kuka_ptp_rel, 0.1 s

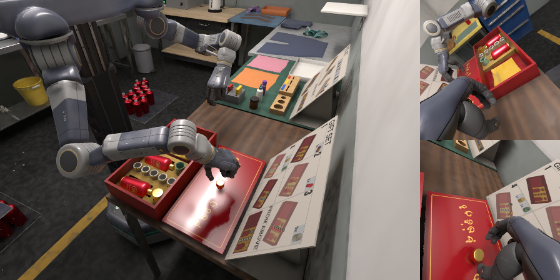R joints 35 49 -56 77 58 -72 -28, 574 -134 81, 0 0 -100, 65 76 0, 46, tips 15 16 124, 23 78 125, 7 77 125, -10 40 66, -21 39 59. L joints 61 63 -77 105 93 -83 -46, 401 155 152, 0 0 -100, -7 100 0, 22, tips 15 -28 124, 24 -65 125, 7 -65 125, -10 -40 66, -22 -39 59. Torso joints 578. Base. Camera 759 -550 631, -35 66 -66, 88 47 0

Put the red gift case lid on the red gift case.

R: PTP_REL {A1 0.02, A2 -0.28, A3 -0.07, A4 -0.22, A5 -0.11, A6 0.29, A7 -0.29}
R: GRIP(46.6)
L: GRIP(22.3)
